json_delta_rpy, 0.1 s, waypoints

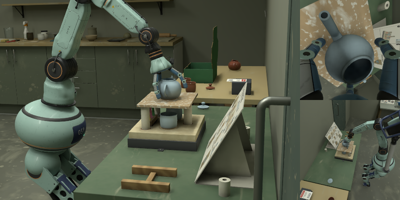R 491 -54 973, 34 -6 -94, 53 -81 25, 132, tips 0 -74 147, 64 37 147, -64 36 147. Base. Camera 861 -1769 1362, -25 94 -24, 97 25 -3

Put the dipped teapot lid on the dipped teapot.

{"arm": {"position": {"x": -1.4, "y": 0.1, "z": 5.0}, "grip": 0.83, "thumb": {"thumb_x": 0.0, "thumb_y": 12.0, "thumb_z": 0.0}, "index": {"index_x": -9.0, "index_y": -5.0, "index_z": 0.0}, "middle": {"middle_x": 10.0, "middle_y": -5.0, "middle_z": 0.0}}, "base": {"forward": -0.2, "left": 0.2, "turn_left": 0.0}}
